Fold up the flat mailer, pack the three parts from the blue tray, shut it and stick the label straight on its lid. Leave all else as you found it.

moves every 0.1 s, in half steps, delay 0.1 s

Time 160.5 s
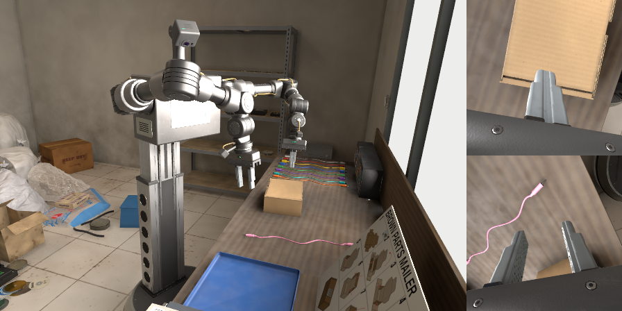C517 R516609513514599493423515562040e463516481 L574620604490591459403500523000e576535690

R444504403488492478500 L501506503501498498500
R443504401488494478500
R442504402488494478500 L498498499500500500500
R444502403487492477500
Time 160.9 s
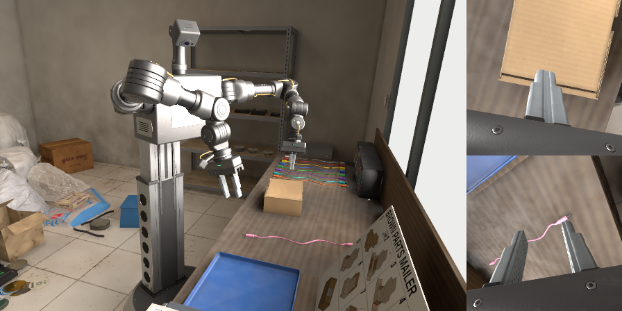C517 R504609492531594486424533555040e441517467 L574622605491591459403500522000e576535690

R444502403487492477500e353534458
R446502404488492478500e347538471
R444502403489492476500e343548483
R444504403489492476500
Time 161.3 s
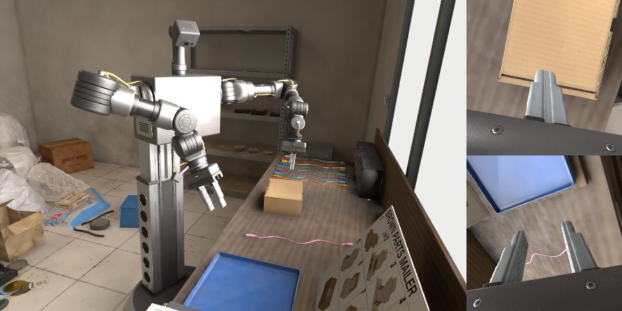C517 R492610472547586480427550547040e411525458 L574622605490591459403500523000e576536691

R444506403488492475500 L498500499
R444508403487492477500
R445506406487492477500
R445506406487492477500
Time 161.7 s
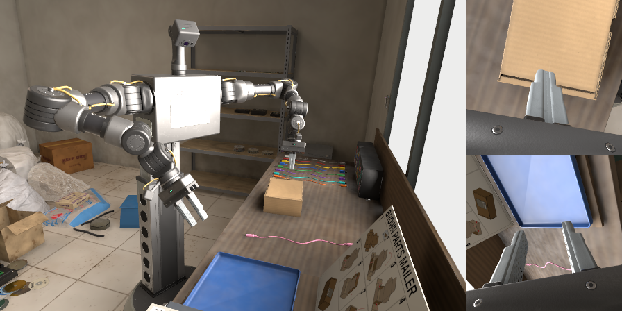C517 R480611452561575477435565539040e380536459 L574622604490591459403500523000e576536690

R445508406488492475500
R445508406488492475500e443518525
R443508405487492477500
R445506406488494478500
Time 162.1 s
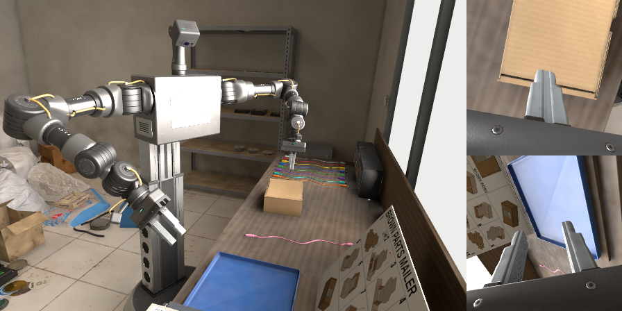C517 R469613432574562474445578529040e363542466 L574622605490591459403500523000e576536690

R443510405488494478500
R446508404488494475500
R445508406488492475500
R448510408489492476500
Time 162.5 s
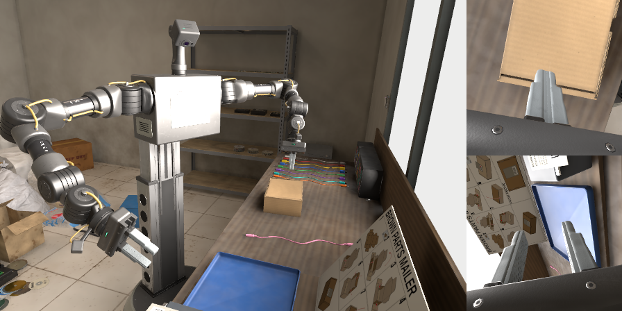C517 R457615412585546473458589519040e360546467 L574622605490591459403500523000e576536690

R455516415488494478500
R483532439490496486500
R510546463
R527550482499500497500
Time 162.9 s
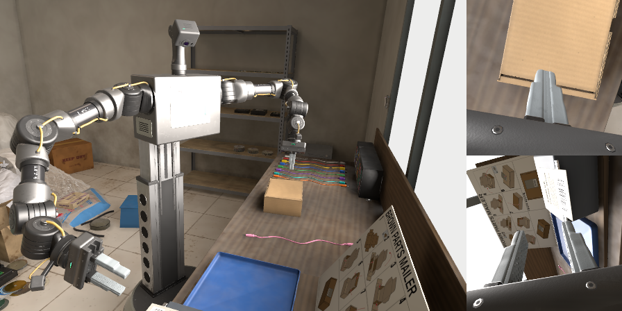C517 R448619396591532475470595510040e369558465 L574622604490591459403500523000e576536690

R527542492
R517526497
hold
hold
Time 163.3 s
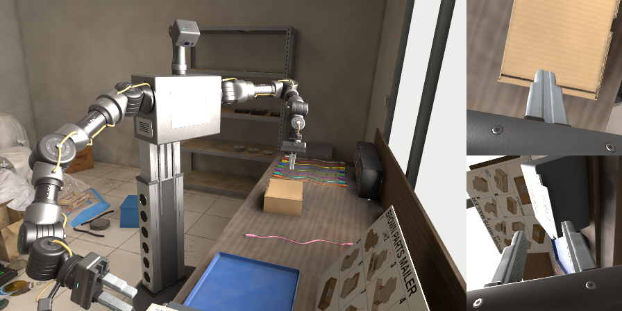C517 R452627393592531476471595510040e378569465 L574622605490591459403500523000e576536690

hold
hold
R515504491500502500500
R529510481
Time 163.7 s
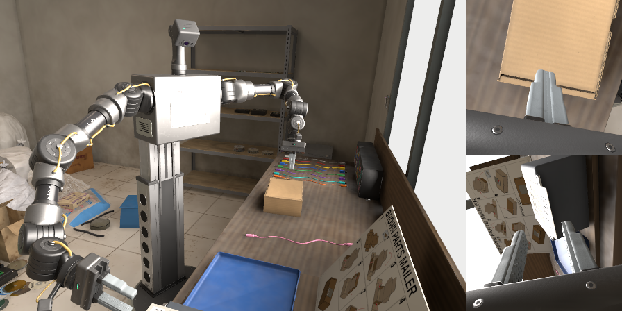C517 R452627393592531475471595510040e378569465 L574622605490591459403500523000e576536690

R536512481
R535512487
R533510490
R527508492
